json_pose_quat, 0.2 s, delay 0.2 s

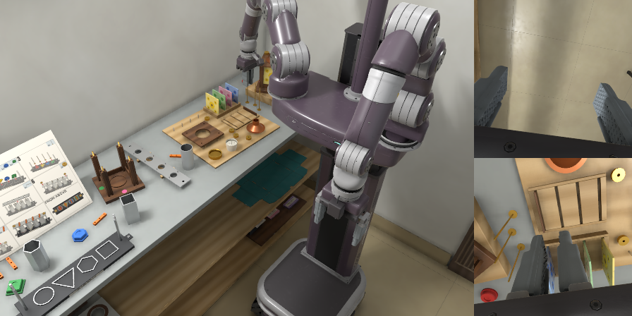R -188 -561 195, 1 0 -100, 100 -7 1, 16. L 383 210 334, 0 0 -100, 0 100 0, 94. Base. Camera 1022 460 1108, -57 -51 -65, -66 75 -1
{"right": {"position": [-0.188, -0.561, 0.195], "rotation": [0.004, 0.731, 0.682, 0.001], "gripper": 0.016}, "left": {"position": [0.383, 0.210, 0.334], "rotation": [0.002, 0.000, 1.000, 0.000], "gripper": 0.094}, "base": [0.000, 0.000, 0.000]}

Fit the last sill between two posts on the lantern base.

{"right": {"position": [-0.185, -0.563, 0.196], "rotation": [0.003, 0.731, 0.682, 0.001]}, "left": {"position": [0.387, 0.209, 0.332], "rotation": [0.000, 0.000, 1.000, 0.000]}, "base": [-0.023, 0.014, -0.001]}
